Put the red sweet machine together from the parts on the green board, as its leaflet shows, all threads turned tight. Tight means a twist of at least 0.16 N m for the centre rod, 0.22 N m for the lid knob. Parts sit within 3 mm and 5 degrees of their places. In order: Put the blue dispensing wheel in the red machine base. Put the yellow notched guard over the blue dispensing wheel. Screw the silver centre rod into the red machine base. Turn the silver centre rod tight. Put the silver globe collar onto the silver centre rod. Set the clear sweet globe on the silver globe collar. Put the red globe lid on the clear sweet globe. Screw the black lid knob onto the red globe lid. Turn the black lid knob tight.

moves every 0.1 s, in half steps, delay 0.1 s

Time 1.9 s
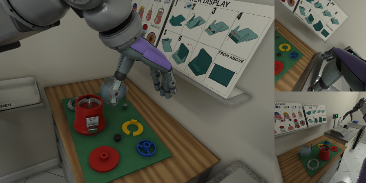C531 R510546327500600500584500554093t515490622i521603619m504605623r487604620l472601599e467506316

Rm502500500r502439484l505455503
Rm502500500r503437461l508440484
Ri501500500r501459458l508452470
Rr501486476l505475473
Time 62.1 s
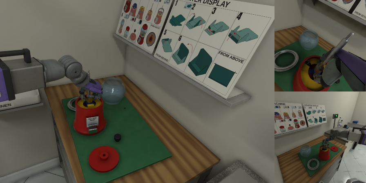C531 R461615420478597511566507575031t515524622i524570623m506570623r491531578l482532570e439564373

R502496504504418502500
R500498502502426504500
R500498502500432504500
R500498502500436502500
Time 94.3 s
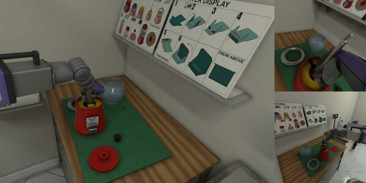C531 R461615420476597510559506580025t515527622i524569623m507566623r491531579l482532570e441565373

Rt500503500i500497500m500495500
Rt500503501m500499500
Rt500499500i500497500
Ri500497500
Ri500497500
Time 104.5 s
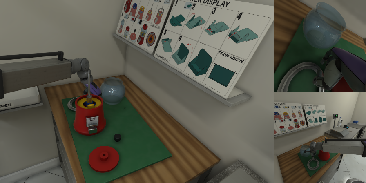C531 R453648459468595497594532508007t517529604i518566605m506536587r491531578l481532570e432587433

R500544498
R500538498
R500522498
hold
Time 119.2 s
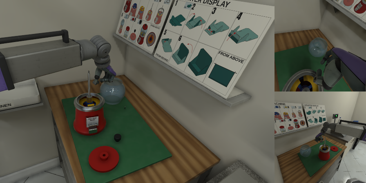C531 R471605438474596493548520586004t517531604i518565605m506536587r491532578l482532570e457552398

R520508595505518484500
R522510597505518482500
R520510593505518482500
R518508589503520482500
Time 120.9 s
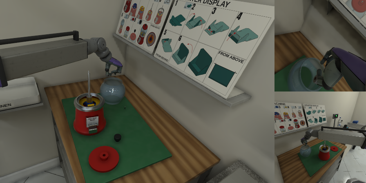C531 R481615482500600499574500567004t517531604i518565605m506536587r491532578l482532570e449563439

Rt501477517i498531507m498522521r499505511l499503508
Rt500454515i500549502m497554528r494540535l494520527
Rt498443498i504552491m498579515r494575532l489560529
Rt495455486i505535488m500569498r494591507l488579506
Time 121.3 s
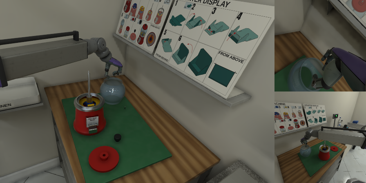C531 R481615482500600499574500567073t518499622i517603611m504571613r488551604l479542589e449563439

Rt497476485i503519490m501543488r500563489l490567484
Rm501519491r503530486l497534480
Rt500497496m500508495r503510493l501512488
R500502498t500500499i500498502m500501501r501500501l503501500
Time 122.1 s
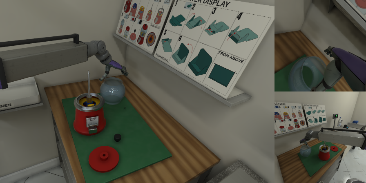C531 R480620481500600500574500567093t514468608i521625604m504627608r487627605l470618584e449570438

R500524498t501504504i500498502m500498502
Rt500504503i500499501m500499501
Rt500500499m500499501
Rt500501501m500499500
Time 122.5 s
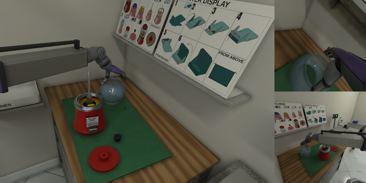C531 R480625481500600500574500567093t515473612i521622607m504623611r487622608l471616586e449573438

Rt500506504i500497502m500498501
Rt500500501i501499501
Rt500503501i500498501
R500496498t500497499i501500500
hold
Ri500501500
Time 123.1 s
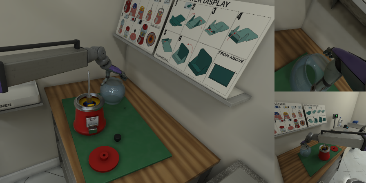C531 R480625481501600500574500567093t515474614i522620608m504621612r487622608l471616586e449572438

hold
hold
Rt500503502i500497503m500497503r500497502l501499501
Rt500505502i500494504m500496503r500496504l501498503
Ri500493505m500495504r500496503
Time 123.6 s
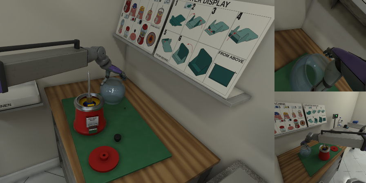C531 R480625481501600500574500567093t515475615i521618611m504619614r487620610l471615587e449572438

Ri500493504m500495503r500495503l501497503
Ri500494503m500495503r500493504l500495504
Ri500494503m500495503r500495503l500495504
Rt500502500i500496503m500496503r500497503l500496504
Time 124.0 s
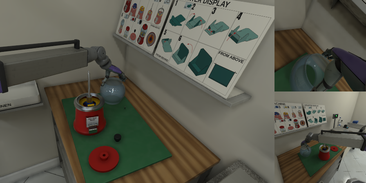C531 R480625482501600500574500567093t515479616i521610615m504613618r487613615l472610592e449572438

Rt500504502i500502499m500496503r500497502l500495504
Rt500504503m500496503r500496503l500495504
R500498496t500504503m500495503r500493503l500496503
Rt500505503m500499500r500494503l500495503
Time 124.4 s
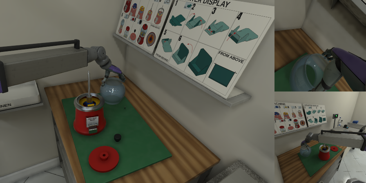C531 R481625481501600500574499567093t515483619i521612614m504610621r488609618l471605596e449572438

Rt500505502m500500499r500494502l500495503
R500498498500500502500r500501500
Rt500505501i500499501m500496501r500499500l500501500
Rt500514503i500495502m500494502
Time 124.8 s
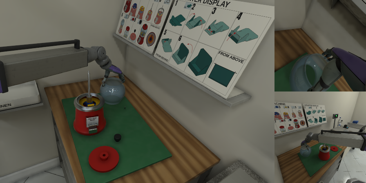C531 R481625481500600500574500567093t515486620i521612614m504610620r487608619l471600599e449572438

Rt501523503i500491503m500492502r500496501l500501499
R500490498t501524503i500491503m500491502r500497501
R500474498t500524503m500490502
R499450492
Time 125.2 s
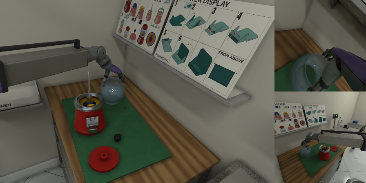C531 R480623481500600500574500567093t516489621i521609615m504609621r487607618l471601598e449571438

R495424480t498522503i499492503r501497501
R490406467500498500500
R485394455500496500500
R485394447500494500500
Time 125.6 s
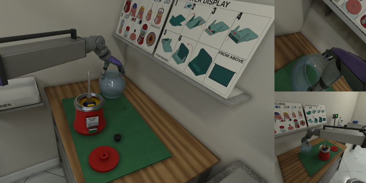C531 R479606476500600500573500568093t515489621i521609616m504609621r487607618l471601598e448556432

R483394445500494500500
R485394447500494500500
R485392447
R485394445500496502500
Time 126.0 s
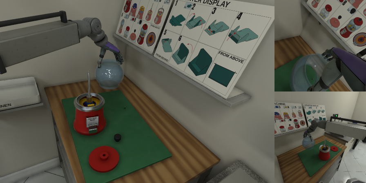C531 R475585465500600501571499571093t515489621i521609616m504609621r487607618l471601598e445538421

R482396443498494502500
R480394441498494500500
R482396441500494500500
R482398439500494500500
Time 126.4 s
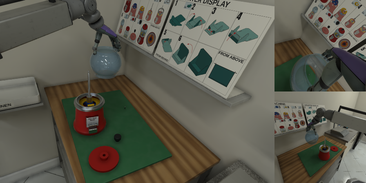C531 R471564454500600500568500573093t515489621i521609616m504609621r487607618l471601598e441520410

R482400437
R478406431498494500500t497522502i500492502m501490502r500496501
R475418425
R475436419500494500500
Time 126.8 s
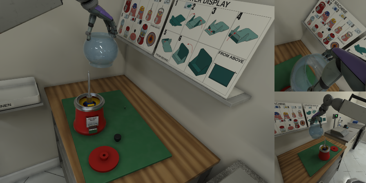C531 R467545440500600500565500576093t514489621i521609615m504609621r487607618l471601598e438505398

R477460421
R477480427500496502500
R478492433
R482506443
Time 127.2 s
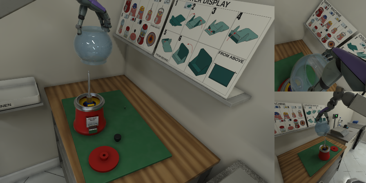C531 R462540426500600501563499578093t514489621i521609615m504609621r487607618l471601598e433501383

R487520457498498500500t500522502m501490502r501497501
R492540474
R495562490498500498500
R496580498496500496500
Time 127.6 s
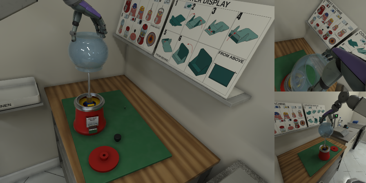C531 R460548420500600500562500578093t515489621i522609615m504610621r487607618l471601598e431508378

R496588502496500496500
R496590502496500496500
R494592500498500494500
R494584500498500494500
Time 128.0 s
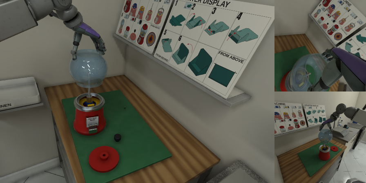C531 R459568421503600497562500578093t515490621i522609615m504610621r488607618l471601598e429524379

R496568500498500496500
R498544498
R498520498t498520502i499491503r500495502
hold
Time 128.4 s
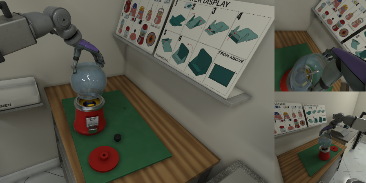C531 R459578421505600496562500578093t515490621i522609615m504610621r487607618l471601598e427533379

R500496498
hold
R500498498
R500510498
R500522498
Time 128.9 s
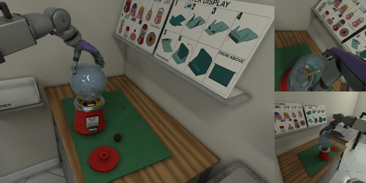C531 R459579421505600496562500578093t515489621i521609615m504610621r487607618l471601598e427534379

R500528498498500498500
R500528498r501494502
R500520498
R500510498
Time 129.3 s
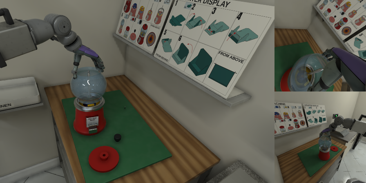C531 R459585421506600495562501578093t515489621i521609615m504610621r487607618l471601598e427539380

R496504500
R492502502
R492504502
R498506500
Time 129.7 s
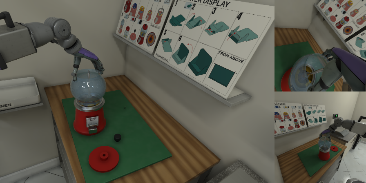C531 R458586422506600495562500578093t515489621i521609615m504610621r487607618l471601598e426540380

R504506494504500504500
R509504489506500508500
R511502487506500508500
R511502489504500508500
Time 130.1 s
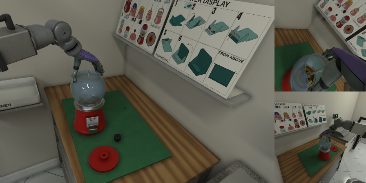C531 R459588421503600497562500578093t515489621i521609615m504610621r487607618l471601598e428541378

R508500494
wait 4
R500500498
hold
R502500498
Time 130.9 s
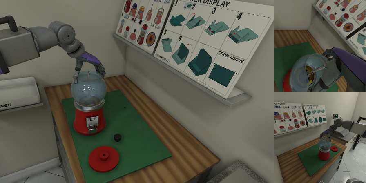C531 R460588420500600499562501578093t515489621i521609615m504610621r487607618l471601598e430542377

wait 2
R500500498
Rt498515502i499494502m501493502r500495502l501499501
Rt499505501i500498501m500498501r500498501l500500501
Rt500499500i500501500m500501500r500500499l500501500
Ri500501499m500500499r500501499l499502498
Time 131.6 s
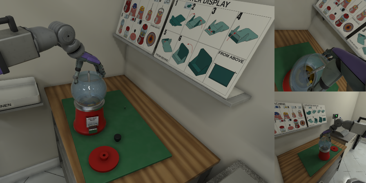C531 R460588420500600499562501578093t515488621i522610615m504611621r487608618l472601599e430542377

Rt500499499m500501499l499503498
Ri500501499m500501499r500501499l500503498
Rt499498498i500503498m500503498r500503498l500503497
Rt499492495i500507495m500506495r500508495l501506495
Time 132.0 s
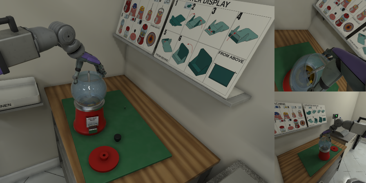C531 R460589420500600499562501578093t515486620i522612614m504612619r487609617l471605596e430542377

Rt502487494i500510493m500508494r500511493l501506495
Rt500491496l500508494
Rt500494498i500503498l499506495
hold
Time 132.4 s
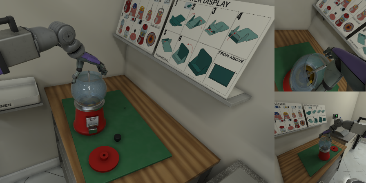C531 R460589420500600499562501578093t515476615i522621607m504620614r487620610l471614589e430542377

Ri499498502
R500488498i499498502
R500472498i500498502
R500454498
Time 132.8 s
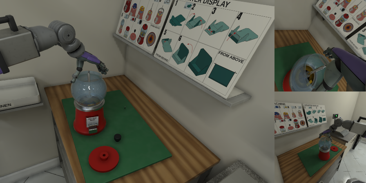C531 R460586420500600499562501578093t515474615i521619609m504620613r487620610l471615588e430540377

R500442498
R500434498
R500438498
R500460498
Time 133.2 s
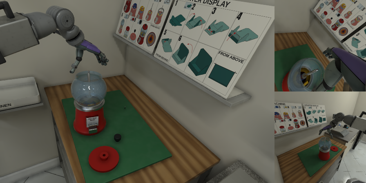C531 R460574420500600499562501578093t515474615i521618610m504620613r487620610l471615588e430530377

hold
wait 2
Rt500501500
Rt500504503i501496504m500498502r500493504l500499501
Rt500508505i502491507m501493505r500469508l501483512
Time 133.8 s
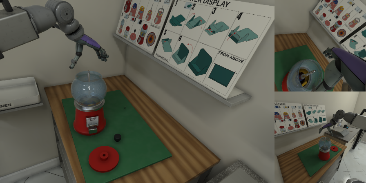C531 R460572420500600499562501578093t515475615i522618611m504620614r487619611l471615588e430528378

Rt499513506i502489507m502488508r501434496l504449514
Rt502512505i501489506m502487508r503424472l509428494
Rt503508503m501491505r504446466l509439474
Rr503477475l508468473
